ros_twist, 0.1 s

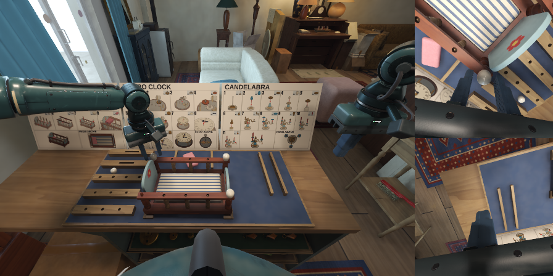R 400 -332 265, 0 0 -100, 2 100 0, 0. L 495 185 153, 1 0 -100, -48 88 0, 35. Base. Head 0 41. Camera 114 0 560, 75 0 -66, 0 -100 0

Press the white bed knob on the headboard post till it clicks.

right_twist: {linear: {x: 0.000, y: 0.000, z: 0.000}, angular: {x: 0.00, y: 0.00, z: 0.00}}
right_gripper: {position: 0.000}
left_twist: {linear: {x: 0.001, y: 0.005, z: 0.046}, angular: {x: 0.00, y: 0.00, z: -0.05}}
left_gripper: {position: 0.035}
cmd_vel: {linear: {x: 0.000, y: 0.000}, angular: {z: 0.00}}
head: {pan: 0.00, tilt: 0.00}
